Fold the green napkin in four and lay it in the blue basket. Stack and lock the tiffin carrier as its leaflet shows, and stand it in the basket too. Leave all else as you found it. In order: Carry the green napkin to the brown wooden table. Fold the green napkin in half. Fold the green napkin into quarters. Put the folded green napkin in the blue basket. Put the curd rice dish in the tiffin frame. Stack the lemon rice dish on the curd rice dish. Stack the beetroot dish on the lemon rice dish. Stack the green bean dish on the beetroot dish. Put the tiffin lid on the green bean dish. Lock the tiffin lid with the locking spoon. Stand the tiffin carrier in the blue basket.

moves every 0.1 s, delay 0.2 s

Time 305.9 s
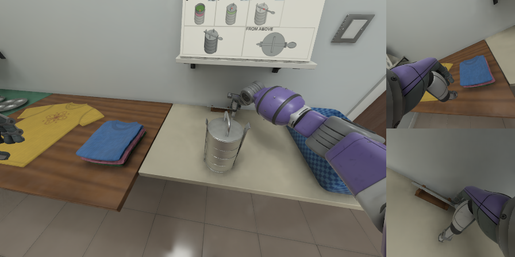C542 R555604398488599510519493598061t515495624i515598625m506544574r490540566e587556300 L407550292497599514523514404023t515473625i521434625m504434625r488433621e380548210 E481542

hold
R500495501
R500490503501500500500t500503500i500497500e501493502
R502489506504501501500t500508500i500491499
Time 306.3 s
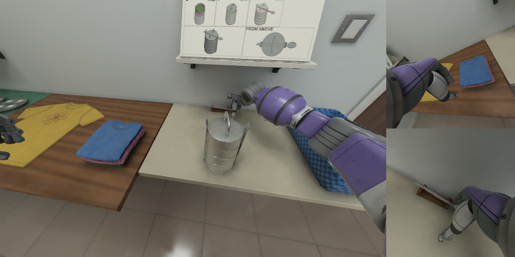C542 R555604397488599510519493598061t515495624i515598625m506544574r490540566e588556300 L407550292497599514523514404023t515473625i521434625m504434625r488433621e380548209 E481542

R503493509508503503500t500511496i500488492
R504500511511504504500t500512490i500488487
R504504511511503503500t501512484i501489484
R502504507507502502500t501510486i501490490
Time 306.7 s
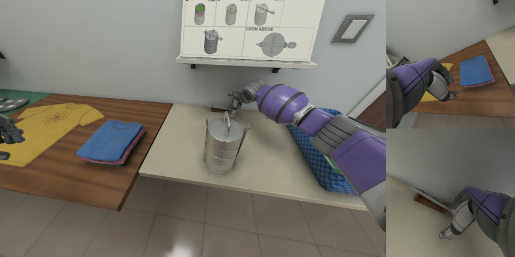C542 R556600400485597518522485596045t515505623i515586621m506544574r490540566e589556299 L407550292497599514523514404023t515473625i521434625m504434625r488433621e380548209 E481542

R500501502503501501500t501511491i501489495
R500500500t501511496i501490499
Rt501510499i501489500
Rt501509500i501495500
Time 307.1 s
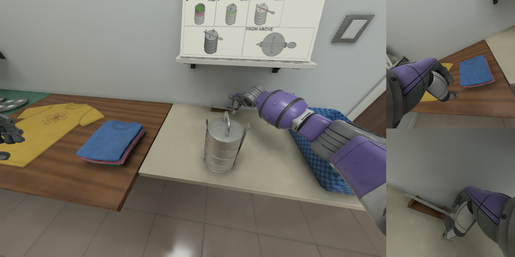C542 R556601403484595527525478594024t516519607i517572608m506544574r490540566e589557298 L407550292497599514523514404023t515473625i521434625m504434625r488433621e380548209 E481542

Ri501495500
Rt500504500
Rt499496499i500497499
Rt500498499i501495498m500500498r500500499
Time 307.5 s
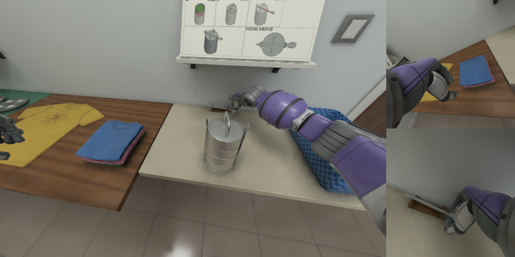C542 R557601403484595527525478594010t518529607i518564608m506544574r490540566e589557298 L407550292497599514523514404023t515473625i521434625m504434625r488433621e380548209 E481542

Rt500502500i500499500m500500501r500500501
Rt501503500m500500501r500500501
Rt500499500m500500501
Rt500501500i499501500
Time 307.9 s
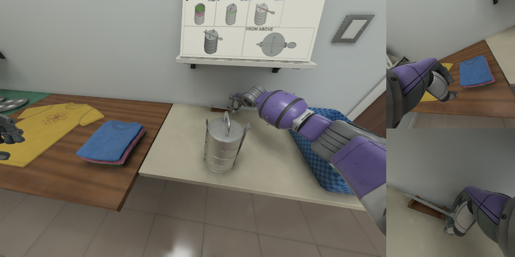C542 R556601403484595527525478594008t517529606i518561607m506543574r490540566e589557298 L407550292497599514523514404023t515473625i521434625m504434625r488433621e380548209 E481542

Rr500500499
R500503504i500501500
R500506509499501500500
R499508510
R499509509
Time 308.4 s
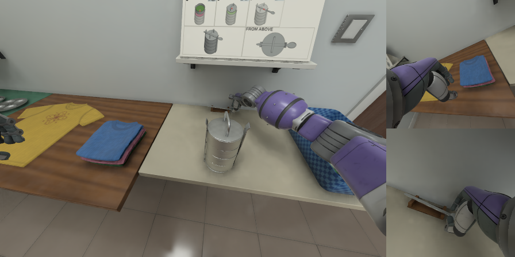C542 R557602404484595527525478594007t517531607i518563608m506543574r490540566e587558299 L407550292497599514523514404023t515473625i521434625m504434625r488433621e380548210 E481542

R500509505
R501509502
hold
R500502500
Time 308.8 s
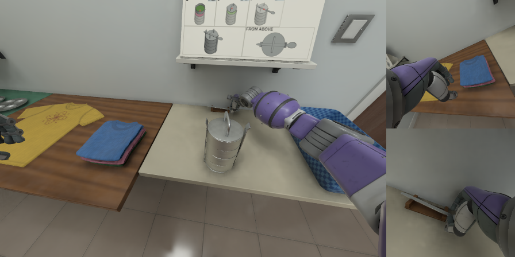C542 R556606407484595526526479594008t517531607i518563608m506543574r490540566e584559301 L407550292497599514523514404023t515473625i521434625m504434625r488433621e380548209 E481542

hold
hold
Rt500505500i500495500
hold
Ri500495500
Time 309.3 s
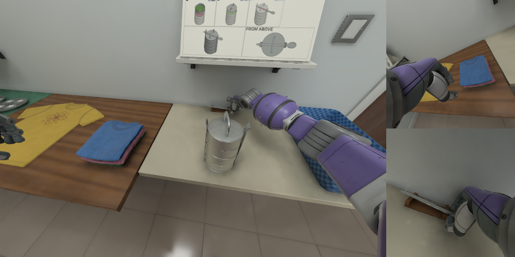C542 R556607407484595526526478594006t517532607i518562608m506543574r490540566e583559301 L407550292497599514523514404023t515473625i521434625m504434625r488433621e380548209 E481542

Ri501494500
Rt500501500
Rt500497499i500499499
Rt500500498i500498498m500500499
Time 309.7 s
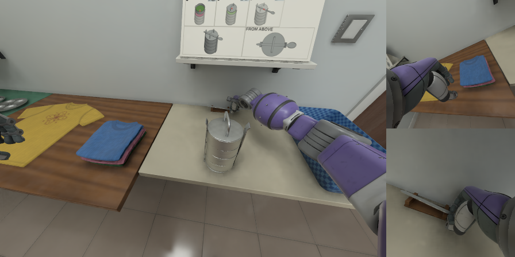C542 R557607407484595526526478594000t517535607i519557609m506543574r490540566e583559301 L407550292497599514523514404023t515473625i521434625m504434625r488433621e380548209 E481542

Rt501503497i501497497m500500497r500500497
Ri501496498
Ri501496498m500500497r500500497
Rt500502500i500496499m500500497r500500497
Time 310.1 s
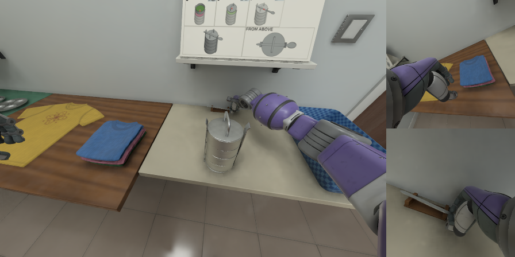C542 R557607407484595526526478594000t518535605i519556607m506543572r490540563e584559301 L407550292497599514523514404023t515473625i521434625m504434625r488433621e380548209 E481542

Rm500500497
Rt500503500i501496498m500500497r500500497
Ri501496498m500500497r500501497
hold
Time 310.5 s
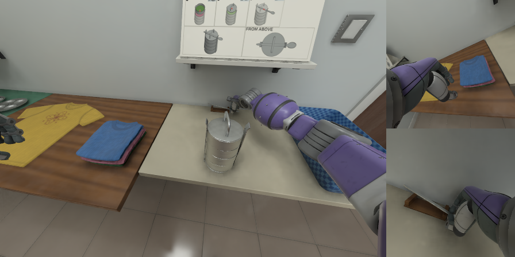C542 R557607407484595526526478594000t518535605i519555608m506543568r490540560e584559301 L407550292497599514523514404023t515473625i521434625m504434625r488433621e380548210 E481542

Rm500500497r500501498
hold
R500500500500500501500m500501498r500501498
R500497499501500504500t499502499i500497498
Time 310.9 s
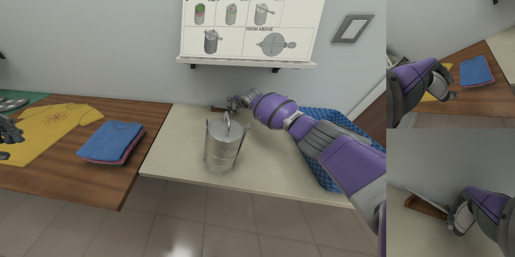C542 R557607407484595526526478594000t518536605i519555608m506544565r490541557e584559301 L407550292497599514523514404023t515473625i521434625m504434625r488433621e380548210 E481542

R499493498502499508500r500501500
R499488496503497512500t499501500m500500501r500500501
R501486495503497514500t500501500r500500502
R501485496503497515500m500500502
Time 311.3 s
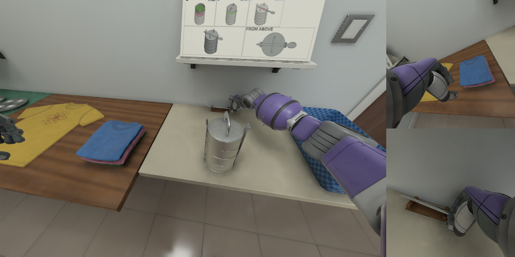C542 R556604406473592528526479594000t517536605i519555608m506544564r490542557e587559299 L407550292497599514523514404023t515473625i521434625m504434625r488433621e380548209 E481542

R500487496503497513500t500501500i500498498m500500502r500500502
R500489497503498511500m500500502r500499502
R500493498502499508500m500500502
hold
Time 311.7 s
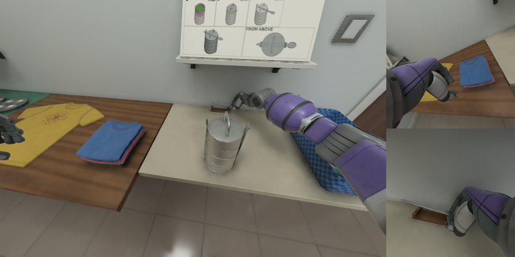C542 R555598405455584531527480594000t517535606i519555608m506544566r490542559e592559295 L407550292497599514523514404023t515473625i521434625m504434625r488433621e380548209 E481542

hold
hold
R499497494500498500500
R498493488501496501500
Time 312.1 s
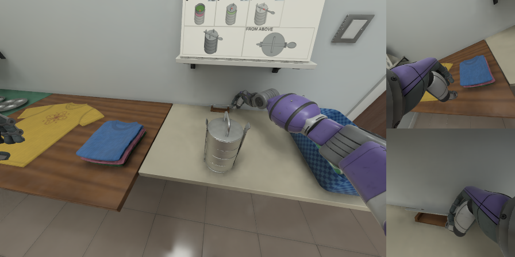C542 R555597405453582532527480594000t517535606i519555608m506544567r490541560e593559295 L407550292497599514523514404023t515473625i521434625m504434625r488433621e380548209 E481542

R498487480502495501500
R497483474503493502500e526487482
R496480468503491502500
R496479466503490502500
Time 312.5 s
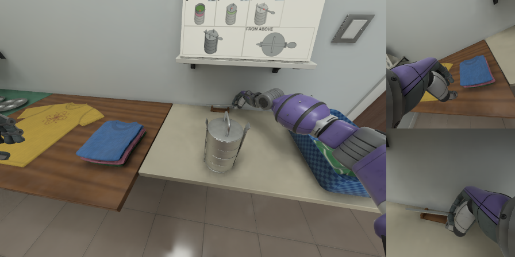C542 R554592397449581530521477595000t517535606i519555608m506544567r490541560e601555289 L407550292497599514523514404023t515473625i521434625m504434625r488433621e380548209 E481542

R496478466504490503500
R496479466503490503500
R495478465503490503500
R495478466503490502500
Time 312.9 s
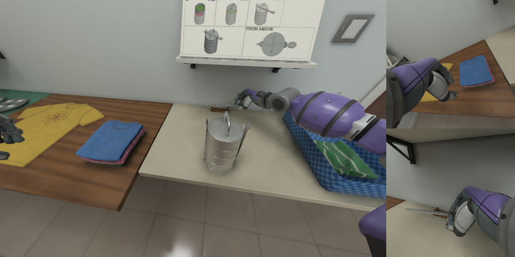C542 R552583382443577527508473596000t517535606i519555608m506544567r490541560e612547280 L407550292497599514523514404023t515473625i521434625m504434625r488433621e380548210 E481542

R495479467503491502500
R496482471503492502500
R497485477502493502500
R498490485501495502500
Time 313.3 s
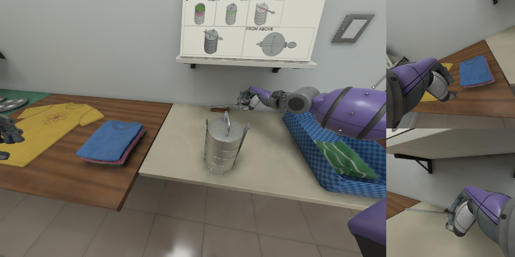C542 R550574368437575523497468595000t517535606i519555608m506544567r490541560e618536271 L407550292497599514523514404023t515473625i521434625m504434625r488433621e380548210 E481542

R498495493501497501500
hold
hold
hold
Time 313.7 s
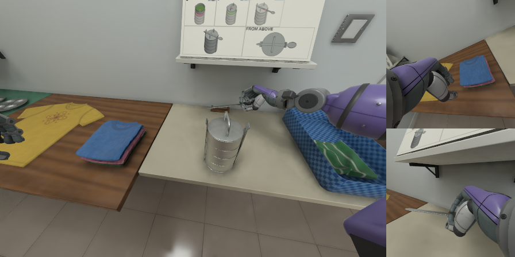C542 R549571364435573521492466594000t517535606i519555608m506544567r490541560e620532268 L407550292497599514523514404023t515473625i521434625m504434625r488433621e380548210 E481542

B499500496
B495498486
B489496471
B484494456
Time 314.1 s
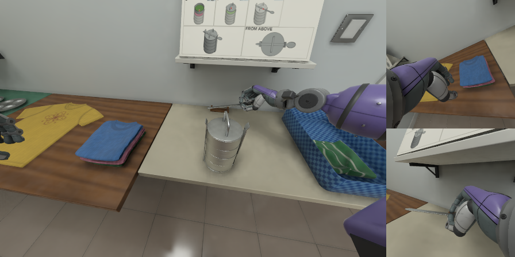C542 R549571364435573521492467594000t517535606i519555608m506544567r490541560e620532268 L407550292497599514523514404023t515473625i521434625m504434625r488433621e381548209 E481542

B479493444
B476492434
B474491430
B474491428
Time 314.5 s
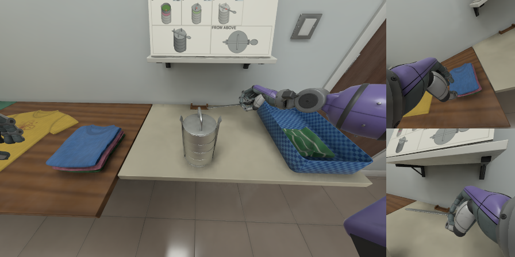C542 R549571364435573521492466594000t517535606i519555608m506544567r490541560e620532268 L407550292497599514523514404023t515473625i521434625m504434625r488433621e380548210 E481542

B474491428
B476492433
B479493443
B484495457
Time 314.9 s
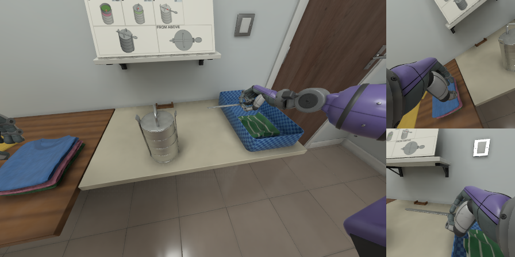C542 R549571364435573521492466594000t517535606i519555608m506544567r490541560e620532269 L406550292497599514523514404023t515473625i521434625m504434625r488433621e380548210 E481542

B489496470
Rt500503499i500497500 B495498485
hold
hold
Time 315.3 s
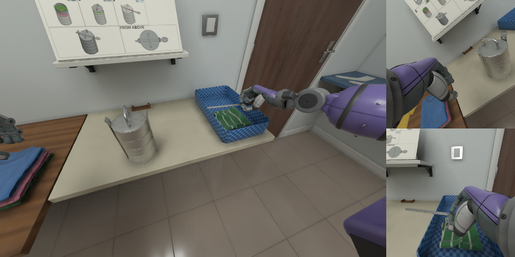C542 R549571364435573521492466594000t517535606i519555608m506544567r490541560e619532269 L406550292497599514523514404023t515473625i521434625m504434625r488433621e380548210 E481542

hold
hold
hold
hold
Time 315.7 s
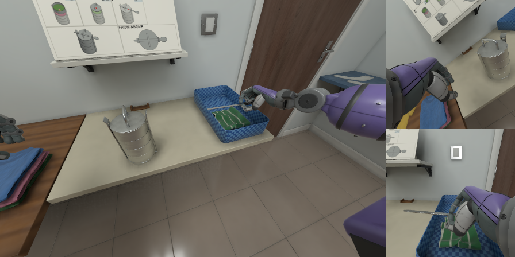C542 R549571364435573521492466594000t517535606i518555609m506544567r490541560e620532269 L407550292497599514523514404023t515473625i521434625m504434625r488433621e380548210 E481542

hold
R495499498i501497498
R488499496501499500500
R480498494501498501500
R473497493501498501500
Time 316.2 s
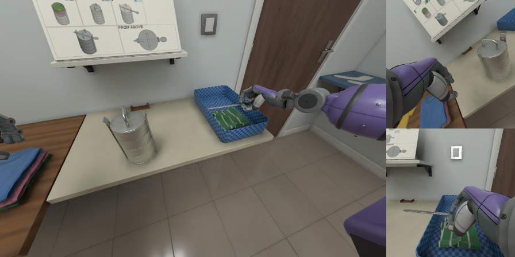C542 R548571364435573521492466594000t517535606i519555609m506544567r490541560e620533269 L407550292497599514523514404023t515473625i521434625m504434625r488433621e380548210 E481542

R466496491502498501500
R461495489502497501500
R462496488502497501500
R461495488502497501500
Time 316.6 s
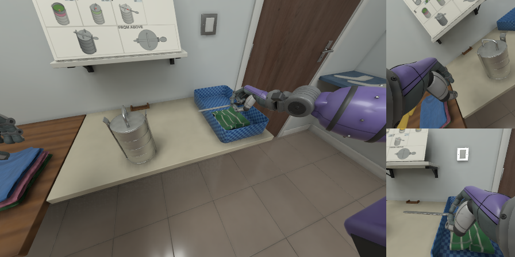C542 R535570360434572521490464593000t517535606i519555609m506544568r490541560e618538272 L407550292497599514523514404023t515473625i521434625m504434625r488433621e380548210 E481542

R461495489502497501500
R462495489502498501500
R464497489502498501500
R467498490
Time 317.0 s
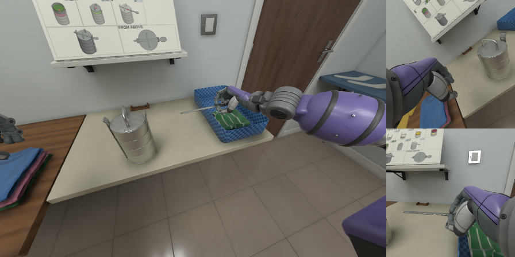C542 R518568356432571520486461591000t517535606i519555609m506544568r490541560e613548278 L407550292497599514523514404023t515473625i521434625m504434625r488433621e380548210 E481542

R470498491e483519514
R473499492e485516512
R479500493
R485501495
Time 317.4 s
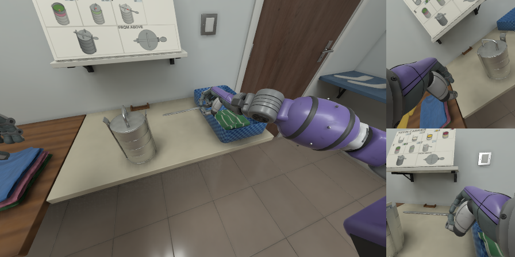C542 R505567352431570520485460590000t517535606i519555609m506544568r490541560e605556284 L407550292497599514523514404023t515473625i521434625m504434625r488433621e380548210 E481542

R493501498
R498500499
hold
hold
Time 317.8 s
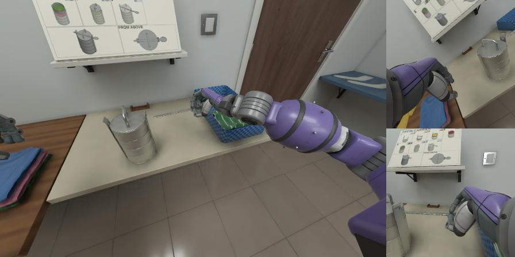C542 R499567350431570520485460590000t517535606i519555609m506544568r490541560e603559286 L407550292497599514523514404023t515473625i521434625m504434625r488433621e380548210 E481542

hold
R499500500499499503500
R497500500499499504500
R495500500t501502499i501496497
R493500499500500501500
